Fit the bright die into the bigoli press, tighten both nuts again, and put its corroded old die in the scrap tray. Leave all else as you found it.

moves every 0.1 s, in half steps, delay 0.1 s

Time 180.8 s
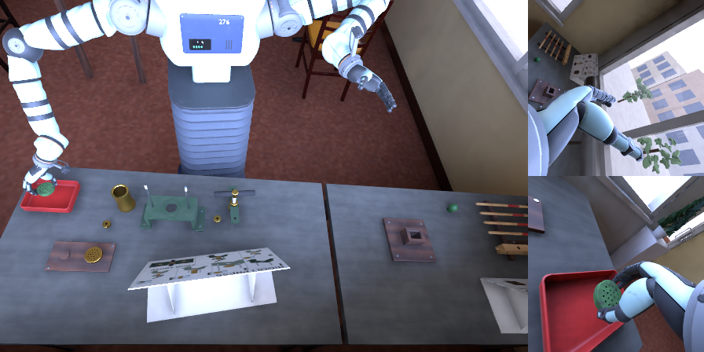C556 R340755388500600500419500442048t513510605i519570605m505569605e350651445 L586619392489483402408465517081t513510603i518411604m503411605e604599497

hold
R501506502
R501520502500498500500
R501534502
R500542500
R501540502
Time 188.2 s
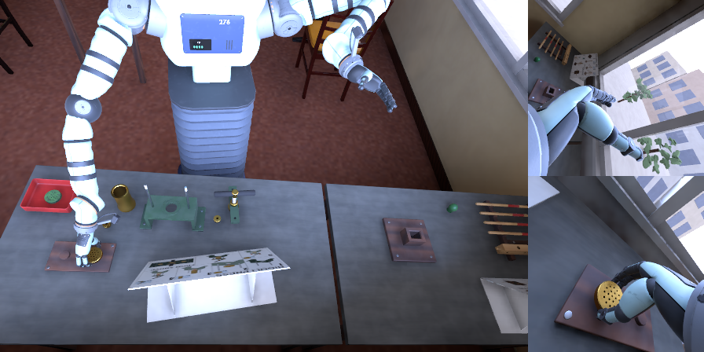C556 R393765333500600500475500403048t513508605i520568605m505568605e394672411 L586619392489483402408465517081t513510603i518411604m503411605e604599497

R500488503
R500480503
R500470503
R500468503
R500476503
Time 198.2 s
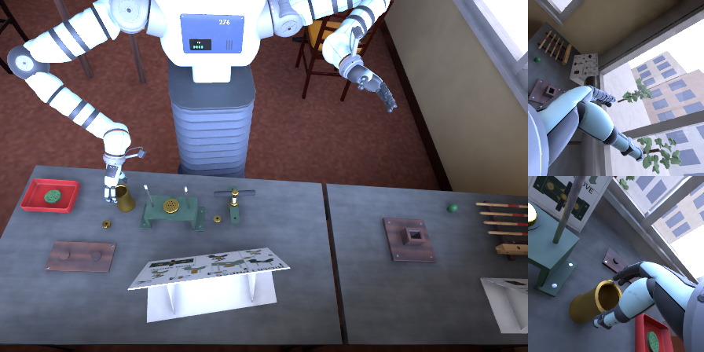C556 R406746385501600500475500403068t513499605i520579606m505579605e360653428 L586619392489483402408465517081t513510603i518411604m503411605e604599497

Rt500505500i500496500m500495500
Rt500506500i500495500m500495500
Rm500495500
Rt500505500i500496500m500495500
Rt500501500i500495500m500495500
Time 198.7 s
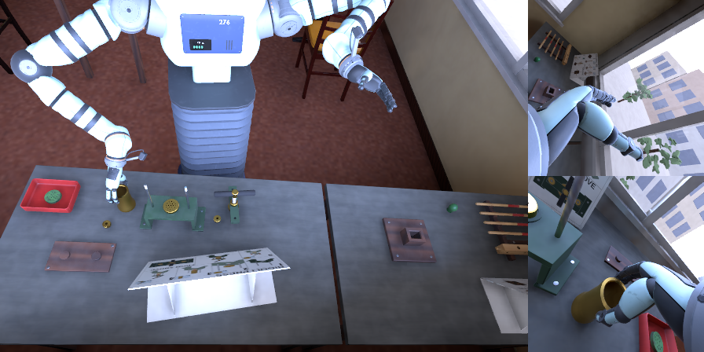C556 R406749385501600500475500403055t513506604i520574605m505573605e361654427 L586619392489483402408465517081t513510603i518411604m503411605e604599497

Rt500499500i500495500m500498500
Ri500495500m500501500
Rt500509500i500498500m500497500
Rt501524497i499491499m500489498
Rt503537491i499484498m500483496
Rt503538489i498482497m500482495
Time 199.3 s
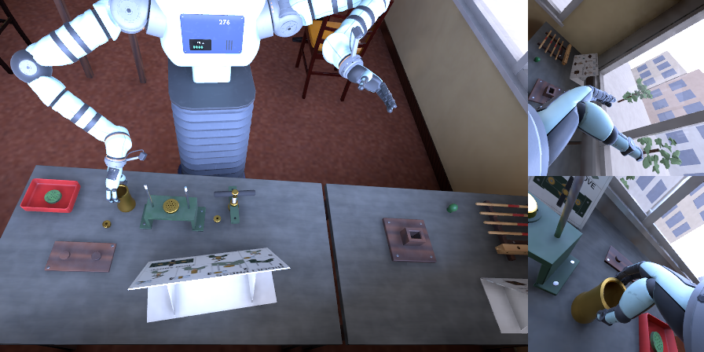C556 R406749385501600500475500403049t513508605i520569605m505569605e361654427 L586619392489483402408465517081t513510603i518411604m503411605e604600497

Rt503539488i498480496m500480494
R500496500i498479496
R500490500
R500484500
R500478500
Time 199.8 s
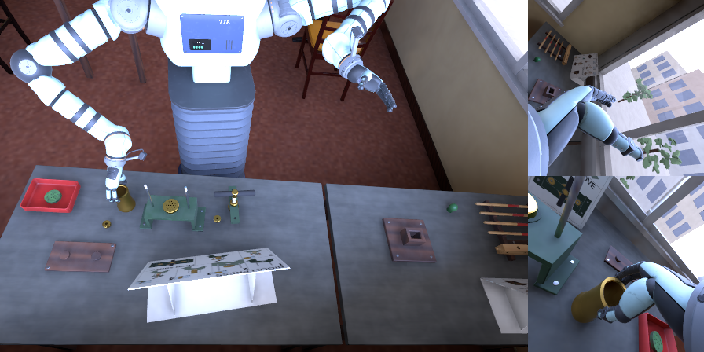C556 R406748385501600500475500403047t513510605i521569605m505569605e361654428 L586619391489483402408465517081t513510603i518411604m503411605e604599497

R500474503
R500480503
R502484503
hold
hold
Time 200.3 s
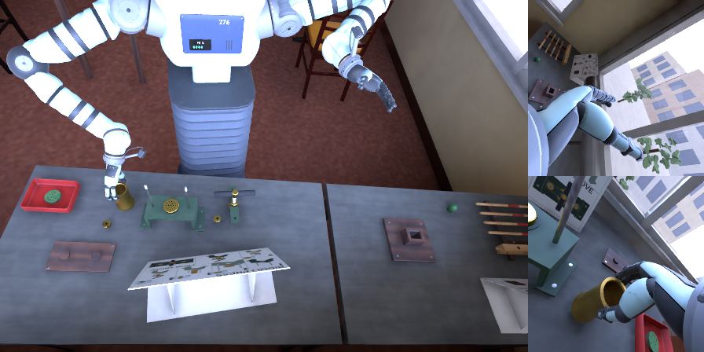C556 R406745385501600500475500403047t513510605i521569605m505569605e360652428 L586618392489483402408465517081t513510603i518411604m503411605e604600497

R502482503
R510468512
R530460528
R549458543
R563454547e516512488
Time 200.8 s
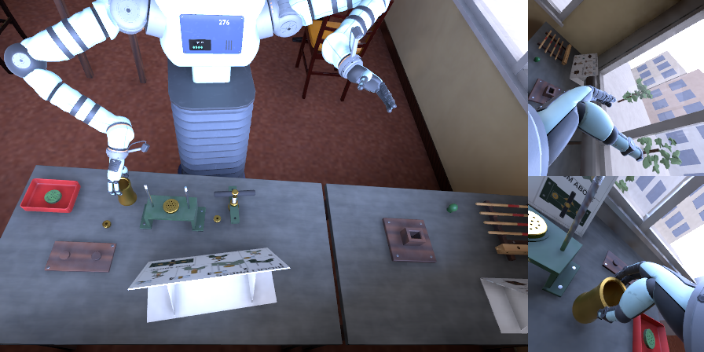C556 R410739389501600500475500403047t513510605i521569605m505569605e359650428 L586618391489483402408465517081t513510603i518411604m503411605e604600497

R571452543e525520480
R576454531t505538488e533528474
R582456519e543536468
R584456509e556536461
R585458504e565532456
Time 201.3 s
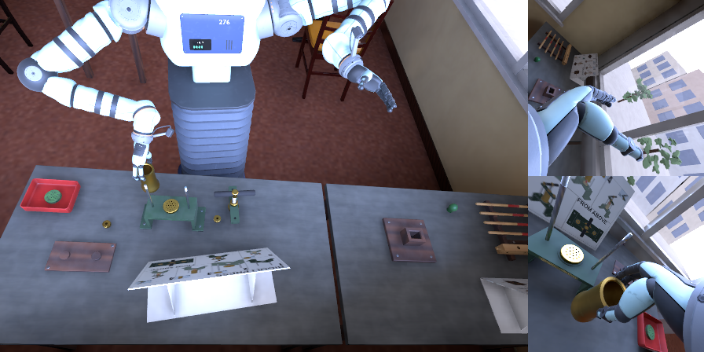C556 R431728397500600500475500403047t514510605i521569605m505568605e366656423 L586619392489483402408465517081t513510603i518411604m503411605e604599497

R583460495e569528455
R579462483e569520458
R556470455e552502466
R532480428e532484472
R512488419e517478479
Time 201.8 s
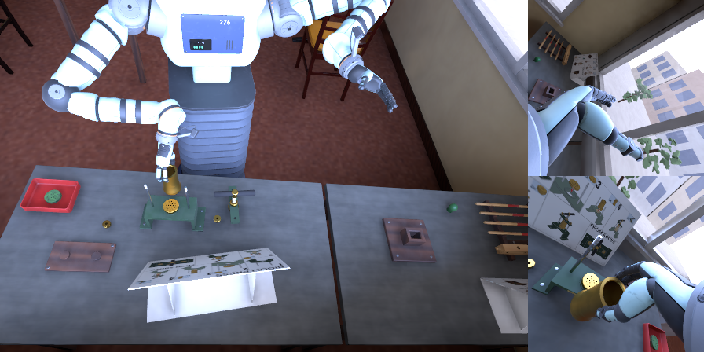C556 R451720390500600500475500403047t515510605i521569605m505568605e382662412 L586619392489483402408465517081t513510603i518411604m503411605e604600497

R500492423e509478485
R496498444t501539487
R498504468
R498502488
hold
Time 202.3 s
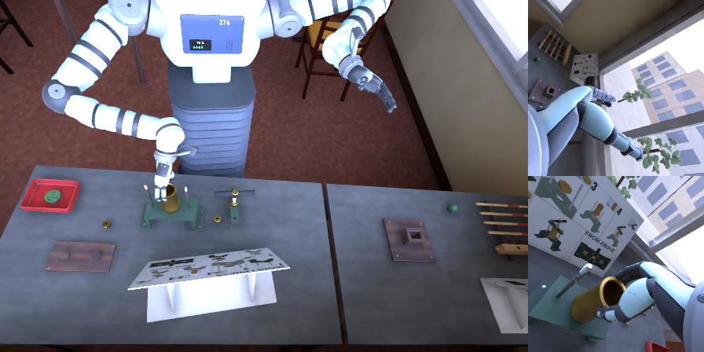C556 R452722375500600501475501403046t515510605i521569605m505568605e385659408 L586619391489483402408465517081t513510603i518411604m503411605e604600497

hold
hold
hold
hold
hold
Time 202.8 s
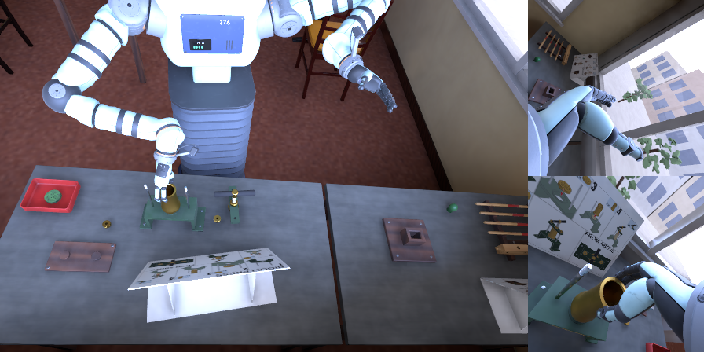C556 R452722374501600500475500403046t514510605i521569605m505568605e385659408 L586619391489483402408465517081t513510603i518411604m503411605e604600497

R497492502
hold
hold
R500494503
hold
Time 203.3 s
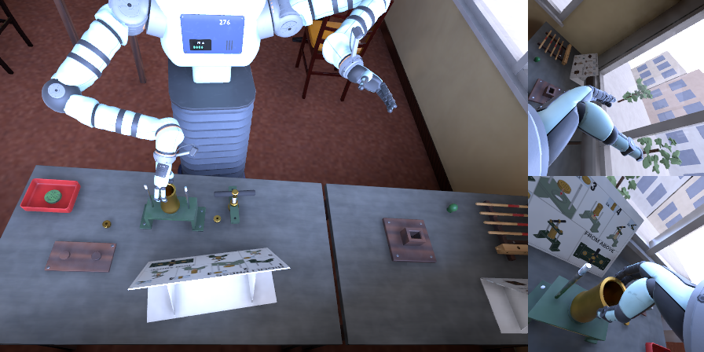C556 R451722374501600500475500403046t514510605i521569605m505568605e385659408 L586619392489483402408465517081t513510603i518411604m503411605e604600497

hold
R498498504
R498500504502500499500
R498500501
R498498501
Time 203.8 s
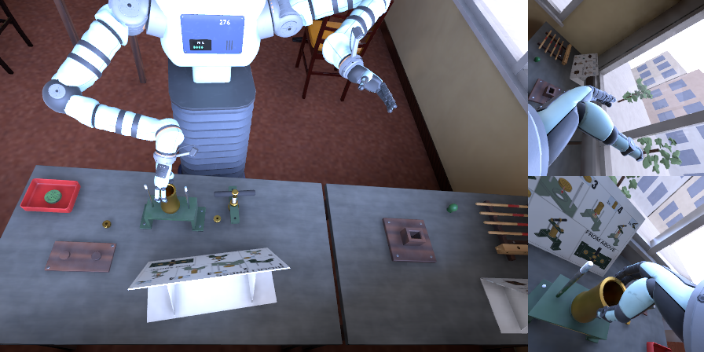C556 R451723374501600501475501403046t514510605i521569605m505568605e385660408 L586619391489483402408465517081t513510603i518411604m503411605e604600497

R500498503
R500498503
R497500502
R497498502
hold
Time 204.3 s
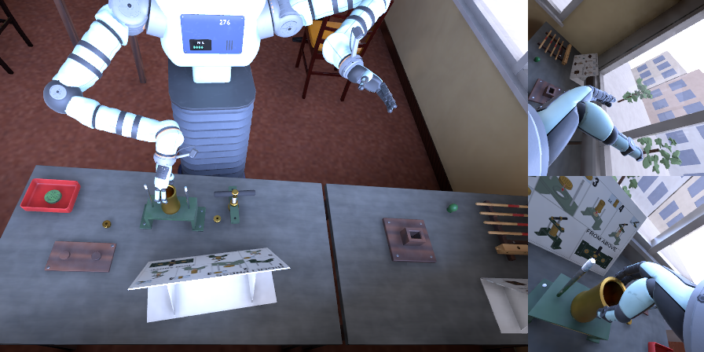C556 R451724374501600501475501403046t514510605i521569605m505568605e385660409 L586619391489483402408465517081t513510603i518411604m503411605e604600497

R500494503
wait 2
R500498503t500521497i498489499m500490498
Rt501500500i500499500m500499500
Rt500499500i500501500m500501500
Rt500499500i500502500m500501500
Rt500499500i500502500m500502500
Rt500498500i500502500m500502500
Rt500492499i500507500m500508500
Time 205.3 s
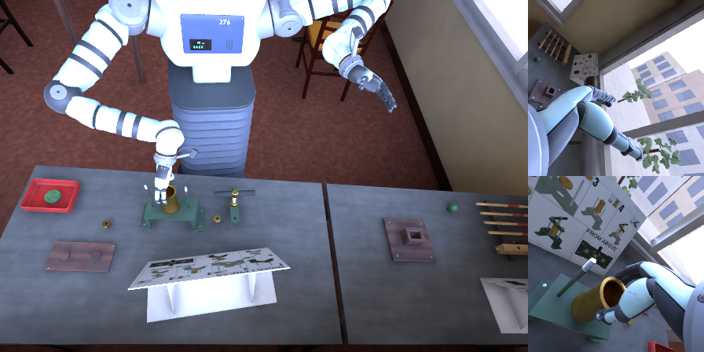C556 R451725375501600501475501403052t514507605i521571605m505571605e385661409 L586619392489483402408465517081t513510603i518411604m503411605e604600497

Ri499509500m500510500
Rt499495500i499506500m500507500
Rt499499500i499500500m500501500
Rm500498500
hold
Rt500501500
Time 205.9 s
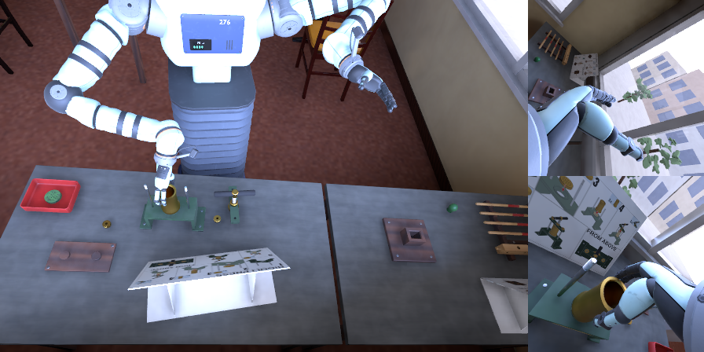C556 R451725375501600501475501403066t513500604i520578606m505579606e385661409 L586619392489483402408465517081t513510603i518411604m503411605e604600497

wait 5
R498488501
R497472500498500501500
R500448500
R504422505
R523416513492496496500e506462482
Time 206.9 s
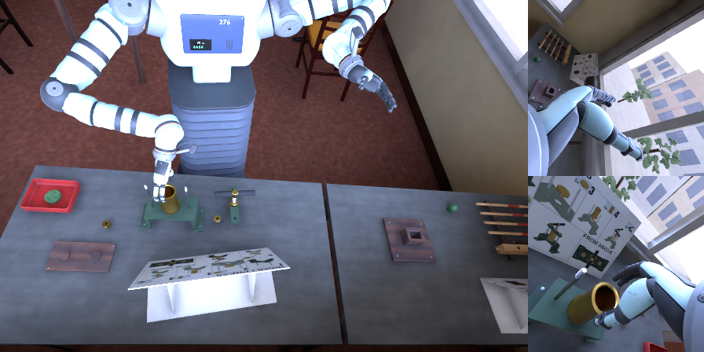C556 R452716374501600500475500403065t513501604i520577606m505578606e384658408 L586619392489483402408465517081t513510603i518411604m503411605e604600497

R559428522481488489500
R589456531471482482500
R607490535461478477500
R611512537461478477500
R603524533469478484500e567570510
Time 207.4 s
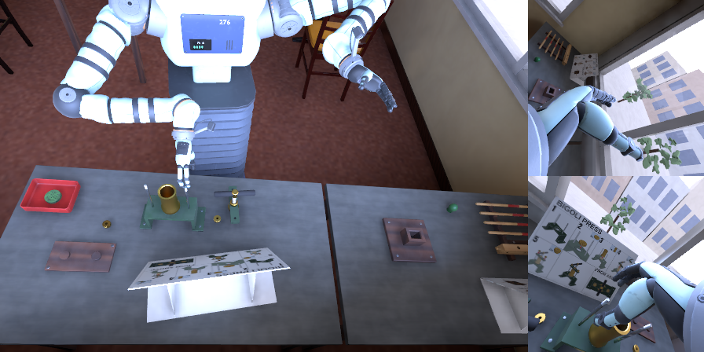C556 R473705381516596477488479403064t513501604i520577606m505578606e393659404 L586619392489483402408465517081t513510603i518411604m503411605e604600497

R587530528481480492500
R566536522491486502500
R551542516500490513500
R542546510509492521500
R540548509513492526500e563504498
